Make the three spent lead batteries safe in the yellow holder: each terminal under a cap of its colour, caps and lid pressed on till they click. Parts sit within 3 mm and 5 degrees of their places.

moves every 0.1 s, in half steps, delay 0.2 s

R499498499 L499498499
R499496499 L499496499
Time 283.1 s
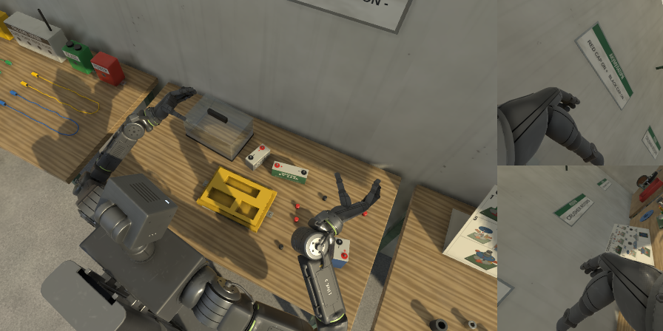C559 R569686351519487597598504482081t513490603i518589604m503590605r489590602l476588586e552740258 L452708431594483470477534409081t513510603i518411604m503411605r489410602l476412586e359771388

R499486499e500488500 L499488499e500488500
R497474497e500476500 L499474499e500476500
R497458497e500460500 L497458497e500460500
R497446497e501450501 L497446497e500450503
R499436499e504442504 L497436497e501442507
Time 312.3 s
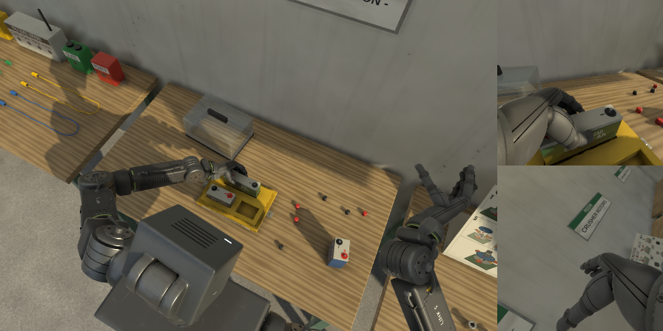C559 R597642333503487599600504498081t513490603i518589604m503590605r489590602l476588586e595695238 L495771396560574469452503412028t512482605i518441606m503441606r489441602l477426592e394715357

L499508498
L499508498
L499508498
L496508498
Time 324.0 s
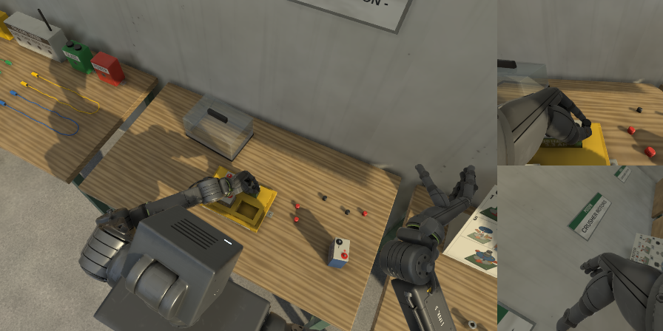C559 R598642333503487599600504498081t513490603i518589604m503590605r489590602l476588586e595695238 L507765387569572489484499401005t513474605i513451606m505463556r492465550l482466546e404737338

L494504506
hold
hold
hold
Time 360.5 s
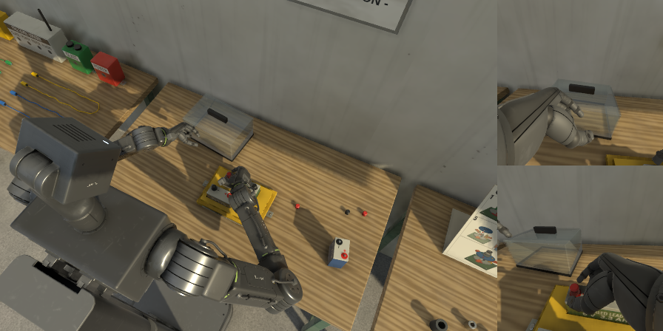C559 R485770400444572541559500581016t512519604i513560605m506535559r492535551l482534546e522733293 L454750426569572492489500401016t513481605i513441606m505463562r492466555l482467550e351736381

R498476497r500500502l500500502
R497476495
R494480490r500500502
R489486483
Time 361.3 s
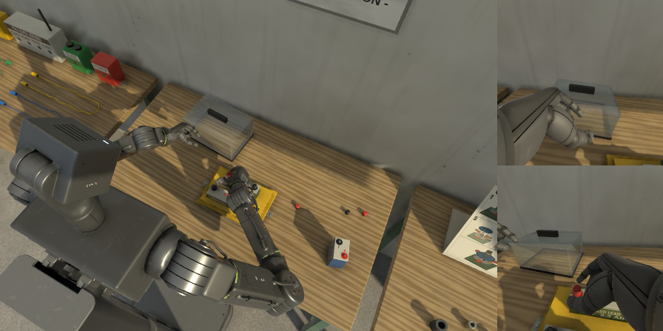C559 R483765398444572541559500581016t513520604i513559605m506537562r492534555l482533550e523732291 L454750426569572492489500401016t513481605i513441606m505463562r492466555l482467550e351736381

R497510495
R499512498
R499512498
R499512498
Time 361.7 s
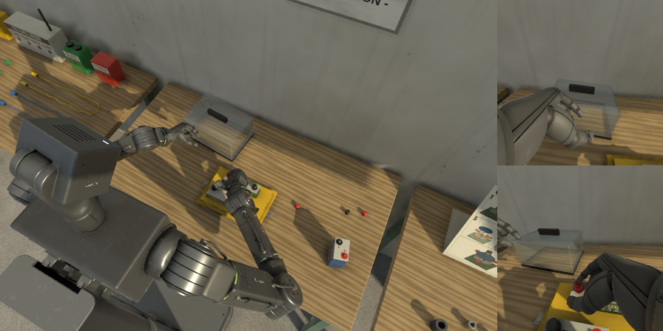C559 R482767396444572541559500581016t513520604i513559605m506537562r492534556l482533550e522733289 L454750426569572492489500401016t513481605i513441606m505463562r492466555l482467550e351736381

R498514497
R497518499i499501500
R497520499497500499500
R497522499
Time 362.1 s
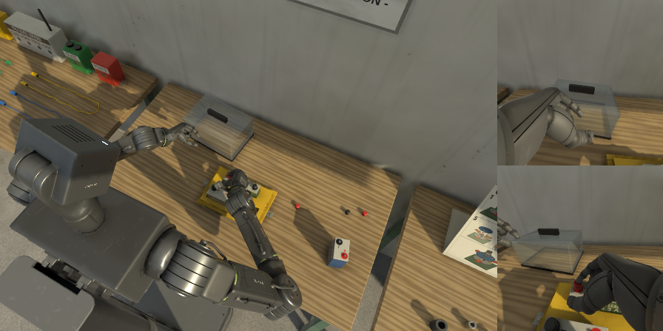C559 R483767396445572542559499581015t513520604i514558605m506537562r492534556l482533550e521733289 L454750426569572492489500401016t513481605i513441606m505463562r492466555l482467550e352736381

R496524498i498502501
Ri497503501
hold
hold
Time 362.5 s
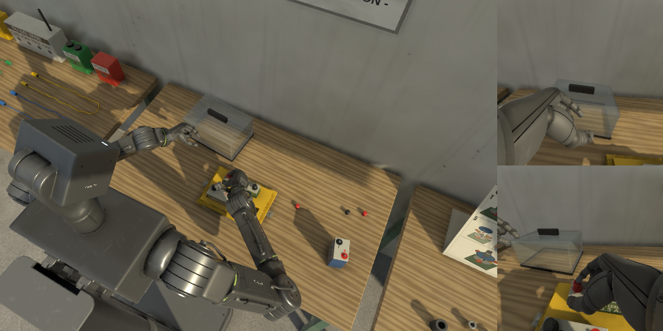C559 R483768396445572543559498581015t513519604i515557604m506537562r492534556l482533550e521734289 L454750426569572492489500401016t513481605i513441606m505463562r492466555l482467550e352736381

Ri496503502
Ri496504502
R494518499t500498500i495507501
R494498499
R497470499494502502500i495508500e515488509
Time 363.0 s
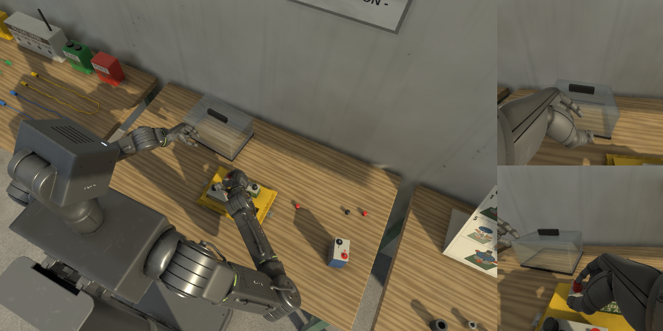C559 R483767396445572543559497581015t513519604i514557605m506537562r492534556l482533550e521734289 L454750426569572492489500401016t513481605i513441606m505463562r492466555l482467550e352736381

R511440495494510502500i495507500e519482504
R529418486498520501500i498503500e522478490
R562436467500528500500i501497499
R593474452500532500500
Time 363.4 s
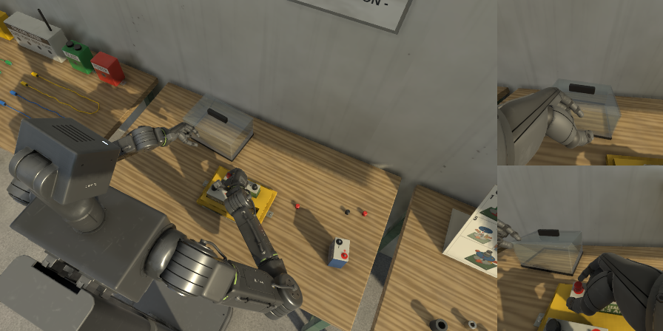C559 R483764396445573542560499580021t513518604i511565606m506537562r492534556l482533550e522733289 L454750426569572492489500401016t513481605i513441606m505463562r492466555l482467550e352736381

R615510446500534500500i501497500
R624532445500534500500
R626542445500536500500e510468430
R626546445500536500500e506470439
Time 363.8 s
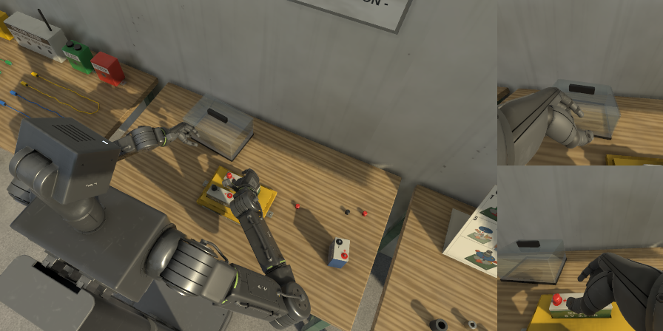C559 R496757390453572550573500569019t513517604i512562605m506537562r492534556l482533550e526728281 L454750426569572492489500401016t513481605i513441606m505463562r492466555l482467550e351736381

R625546444500536500500
R624546445500534500500
R624548445501534497500
R622550446501534497500
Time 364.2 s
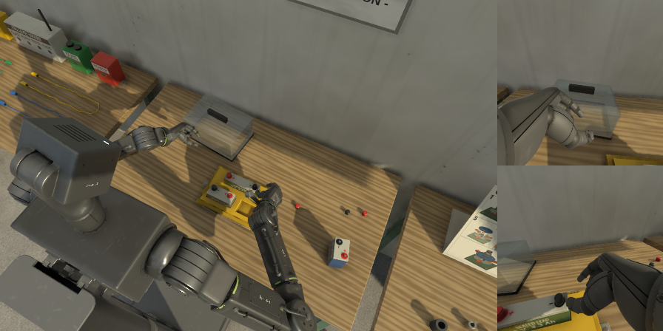C559 R517764382463572558585500553019t513517604i512562606m506537562r492534556l482533550e527723270 L454750426569572492489500401016t513481605i513441606m505463562r492466555l482467550e351736381

R614552448499534498500e483504477
R603552453500532500500e484510486
R579548464500526500500
R553542476499520498500
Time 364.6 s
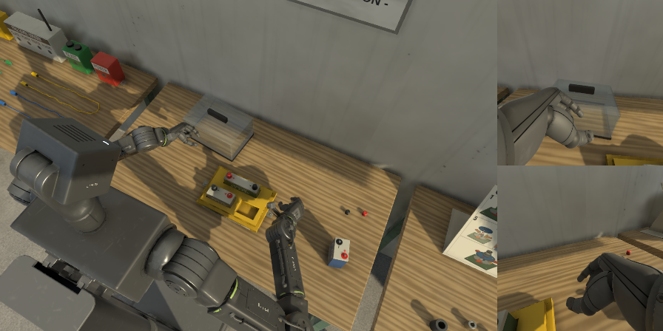C559 R537772374475572564593500536019t513517604i512562606m506537562r492534556l482533550e526721264 L454750426569572492489500401016t513481605i513441606m505463562r492466555l482467550e351736381

R529528486499512498500
hold
hold
hold
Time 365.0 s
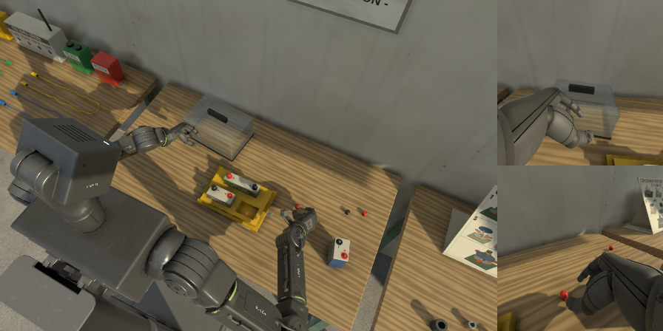C559 R549779369483572567597500525019t513517604i512562606m506537562r492534556l482533550e523724264 L454750426569572492489500401016t513481605i513441606m505463562r492466555l482467550e352736381

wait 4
R497498499
hold
R496498500
hold
R497498499
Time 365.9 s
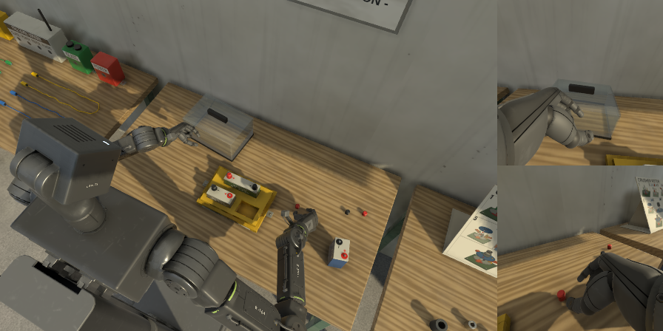C559 R549780369484573567597500524019t513517604i512562606m506537562r492534556l482533550e523724264 L454750426569572492489500401016t513481605i513441606m505463562r492466555l482467550e352736381

hold
hold
R495510510
R491522523
R488532534503500501500
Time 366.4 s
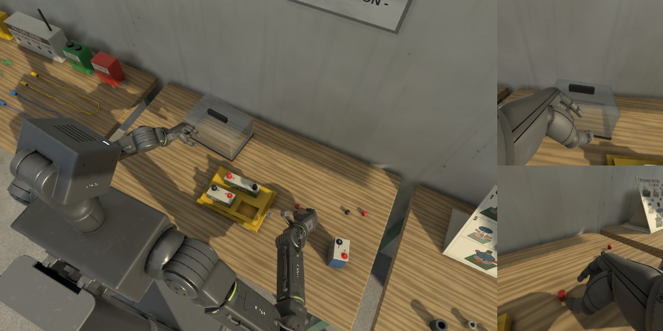C559 R549780369484573567597500524019t513517604i512562606m506537562r492534556l482533550e522724264 L454750426569572492489500401016t513481605i513441606m505463562r492466555l482467550e352736381

R488534536
R490530533
R490526525
R494516516
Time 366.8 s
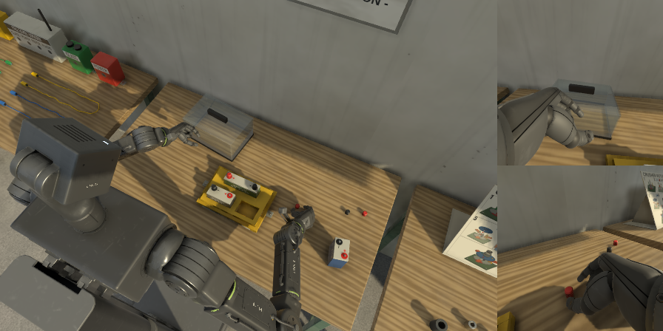C559 R547785374483572568597500524019t513517604i512562606m506537562r492534556l482533550e520729268 L454750426569572492489500401016t513481605i513441606m505463562r492466555l482467550e352736381

R495508508
hold
Rt500502500i500496500
Rt500504500i500494500
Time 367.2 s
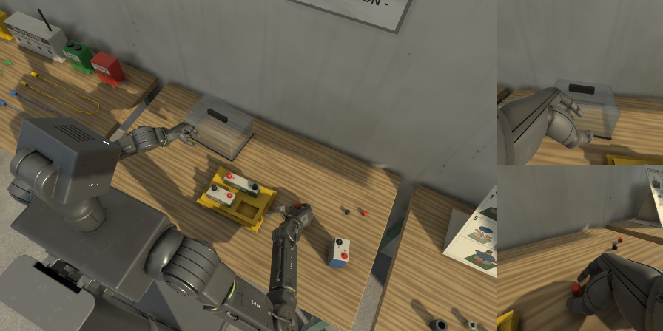C559 R547788377483572568597500524019t513517604i512562606m506537562r492534556l482533550e518733272 L454750426569572492489500401016t513481605i513441606m505463562r492466555l482467550e352736381

Ri500494500
Rt500504500i501493499
Rt500503500i501493500
Rt500503500
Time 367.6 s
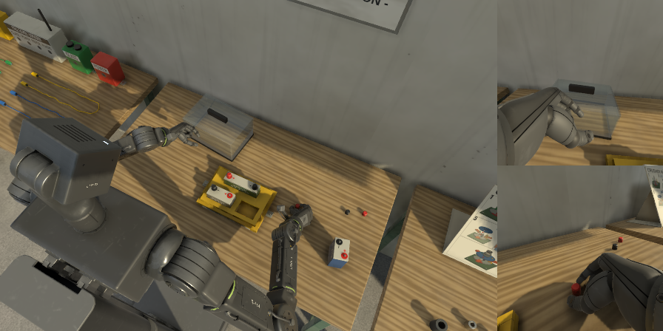C559 R547788377483572568597500524013t513521604i512556606m506537562r492534556l482533550e518733272 L454750426569572492489500401016t513481605i513441606m505463562r492466555l482467550e352736381

Rt499504500i500495500
Rt500504500i501494500
Rt500501500i500497499
Rt501505498i501493497m500500498r500501498l500501499
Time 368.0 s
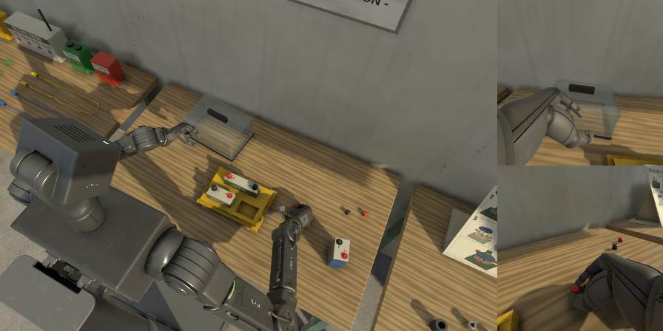C559 R547788377483572568597500524007t513524604i513550606m506537562r492534556l482533550e518733272 L454750426569572492489500401016t513481605i513441606m505463562r492466555l482467550e352736381

Rm500500497r500500497l501500498
Rt501508498i501493498l501500498
Rm500500497r500500498l501500498
Rr500500498l500500498
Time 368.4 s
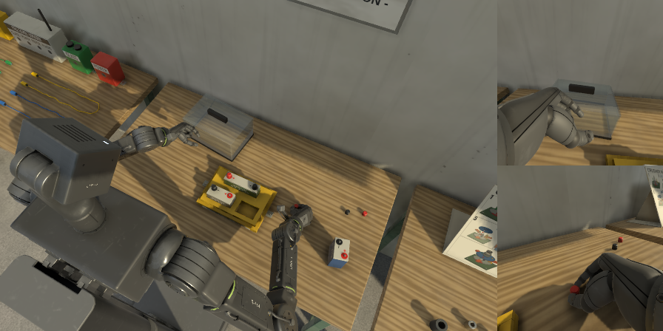C559 R547788377483572568597500524006t513523604i513548605m506537560r492534553l482533548e518733272 L454750426569572492489500401016t513481605i513441606m505463562r492466555l482467550e352736381

Rt500507499m500500497r500500498
hold
hold
R496474500500492500500m500500499r500501499l500501499
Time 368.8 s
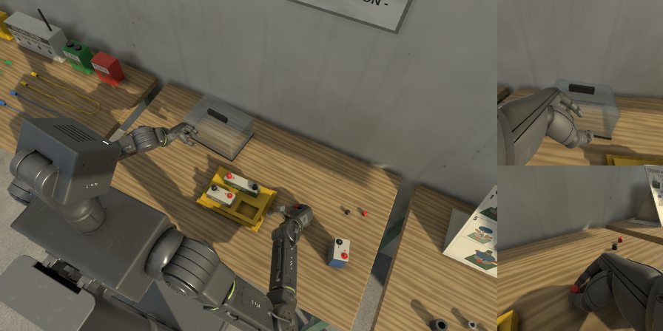C559 R547788377483572568597500524006t513524604i513548606m506537557r492534551l482533546e518733272 L454750426569572492489500401016t513481605i513441606m505463562r492466555l482467550e352736381

R488446500500482500500
R469418503500470500500e566428481
R443404503500462500500e569416482
R413410508500456500500e561422487
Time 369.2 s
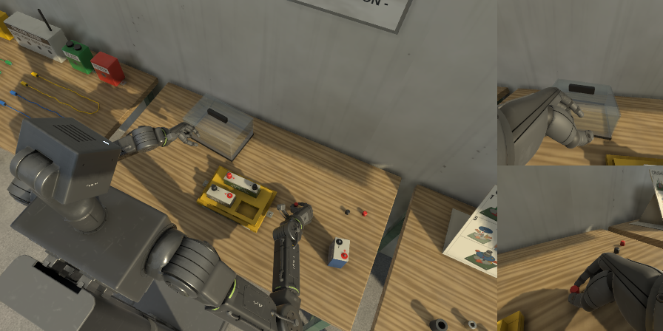C559 R546783377480572567596500529006t513524605i513548606m506537556r492534550l482534545e520730271 L454750426569572492489500401016t513481605i513441606m505463562r492466555l482467550e352736381

R389422509500454500500e547438496
R374440511500454500500
R367452511498454501500
R364460513499452503500
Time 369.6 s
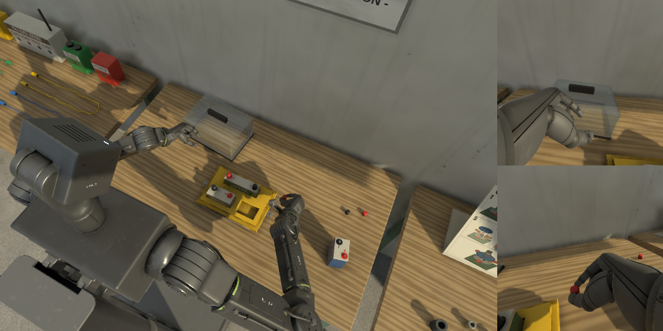C559 R532770379466572560587499550006t513524605i513548606m506537556r492534550l482534545e530718268 L454750426569572492489500401016t513481605i513441606m505463562r492466555l482467550e351736381

R364464513501452502500
R361472513501452502500
R361480513501452502500
R370500512500454500500
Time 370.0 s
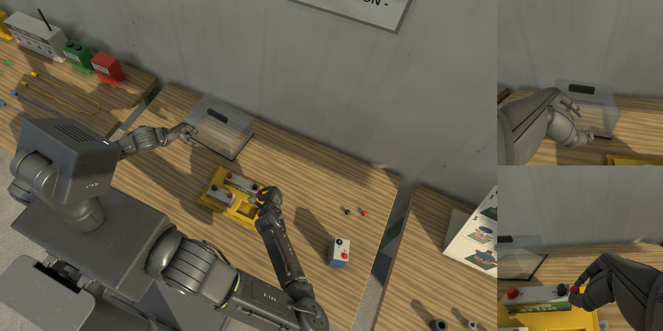C559 R510763381451572549571500570006t513524605i513548606m506537556r492534550l482534545e533715271 L454750426569572492489500401016t513481605i513441606m505463562r492466555l482467550e352736381

R388518510500458500500e496522550
R422534507500466500500e496518543
R454540506501476502500e500510533
R479530501501484502500e501504521
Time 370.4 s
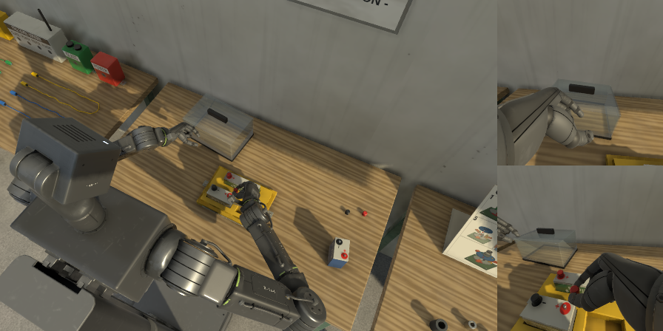C559 R490764382441572536552500585006t513524605i513548606m506537556r492534550l482534545e533719277 L454750426569572492489500401016t513481605i513441606m505463562r492466555l482467550e352736381

R493516500e502500511
Re502500506
hold
hold
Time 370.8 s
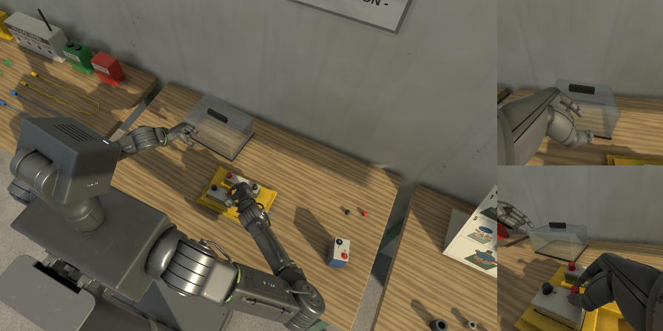C559 R486769383437572531544500590006t513524605i513548606m506537556r492534550l482534545e533720281 L454750426569572492489500401016t513481605i513441606m505463562r492466555l482467550e352736381

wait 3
R498500497
R498502497
R498504497
R499506498
R499506498t502507498r500501499
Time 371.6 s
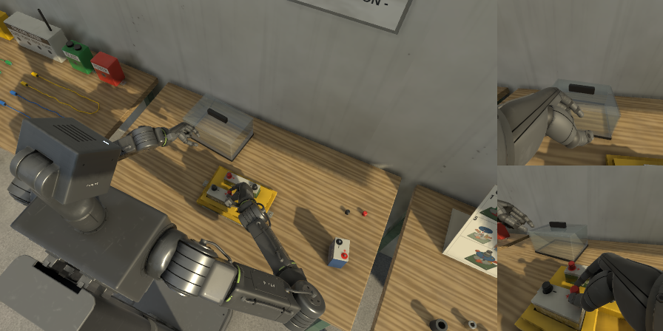C559 R486769383437572531544500590006t513524605i513548606m506537556r492534550l482534545e533720281 L454750426569572492489500401016t513481605i513441606m505463562r492466555l482467550e351736381

R499506498
R497506499
R497506499
R499506498
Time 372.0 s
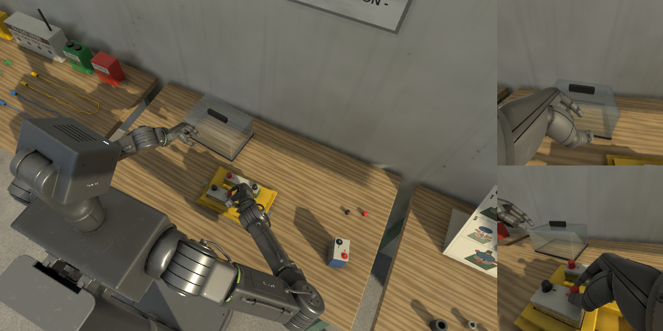C559 R486770382437572531544500590006t514524604i513548606m506537556r492535549l482534545e532720281 L454750426569572492489500401016t513481605i513441606m505463562r492466555l482467550e351736381

R499504498
hold
hold
hold
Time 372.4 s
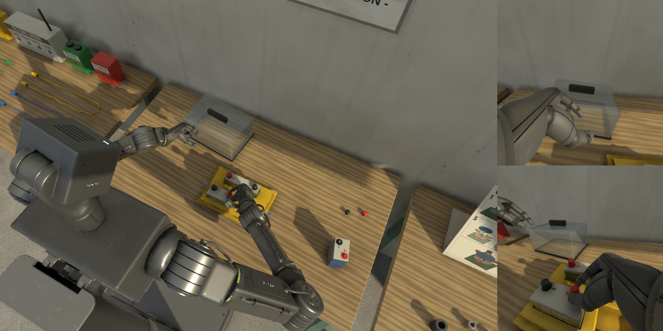C559 R486771383437572531544500590006t514524604i513548606m506537556r492535549l482534545e532721281 L454750426569572492489500401016t513481605i513441606m505463562r492466555l482467550e352736381

Rt499507498
Rt500505499i501495499
Rt500502500i500498500
Rt501499500i500501500
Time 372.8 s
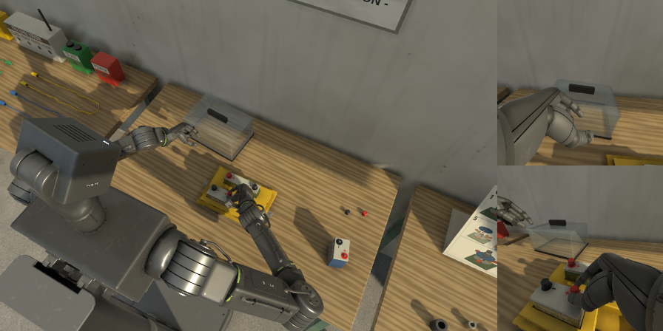C559 R486771383437572531544500590006t514524604i513548606m506537556r492535549l482534545e532721281 L454750426569572492489500401016t513481605i513441606m505463562r492466555l482467550e351736381

Rt501499500
Rt501498500i500502500
Rt500498500i500502500
Rt500495500i500507500m500500501r500500501l500500501
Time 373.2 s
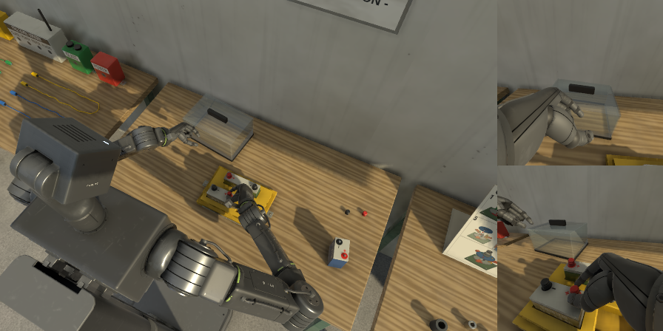C559 R486771383437572531544500590008t514523605i513550606m506537556r492535549l482534545e532721281 L454750426569572492489500401016t513481605i513441606m505463562r492466555l482467550e351736381

Rt499495500i499508499m500499503r500498502
Rt499498500m500500504r500498503l500500501
Rt499501500m500500504r500498503l500500501
R499498498i500501500r500500502l500500501
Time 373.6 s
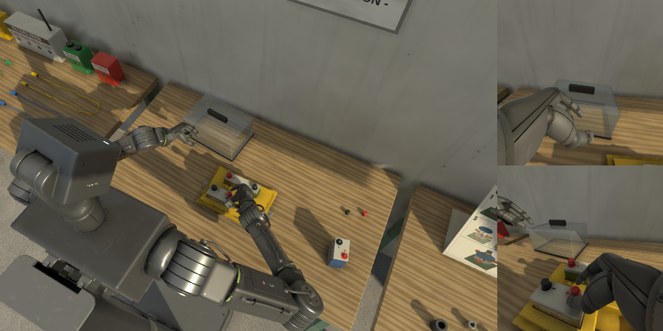C559 R486771383437572531544500590015t514519605i513556606m506537557r492535550l482534546e532721281 L454750426569572492489500401016t513481605i513441606m505463562r492466555l482467550e351736381

R499490498m499500502r500500502l500500501
R498480497r500501502l501499503
R497476495m500500501
R495476492r500500501
